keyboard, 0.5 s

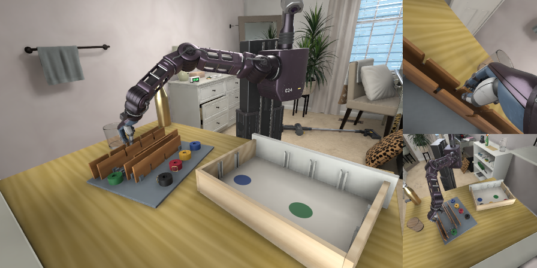R -306 325 723, 8 100 -4, -88 9 46, 1, tips 13 32 104, 20 46 106, 5 46 105, -8 33 51, -18 33 46. Base. Camera 391, -3 39 92, 100 7 0

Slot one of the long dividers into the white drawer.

> d12 r87 s8 q2 j1 x1 ring 0 0 -2 little 0 1 -2
